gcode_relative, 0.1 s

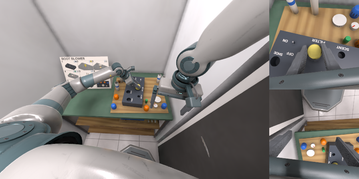R 353 -74 327, 0 0 -100, 0 100 0, 128. L 641 123 118, 29 -51 -81, -87 -50 0, 41. Camera 129 21 708, 61 16 -78, 26 -97 0

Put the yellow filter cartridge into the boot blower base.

T2 G91 G1 X-0.3 Y-0.2 Z-2.2 A0.0 B0.0 C0.0 S37.7
